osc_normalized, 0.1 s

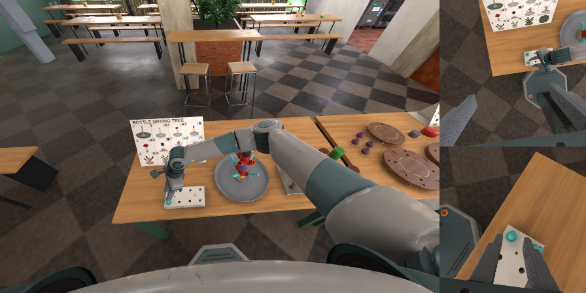R 426 227 125, -16 38 -91, 92 38 0, 36. L 447 359 723, 0 0 -100, 0 -100 0, 128. Base. Camera 132 -3 819, 64 -5 -77, -7 -100 0

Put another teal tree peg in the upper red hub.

[-0.011, 0.026, -0.064, 0.000, 0.000, 0.000, 0.44, 0.000, 0.000, 0.000, 0.000, 0.000, 0.000, -1.00, 0.000, 0.000, 0.000]
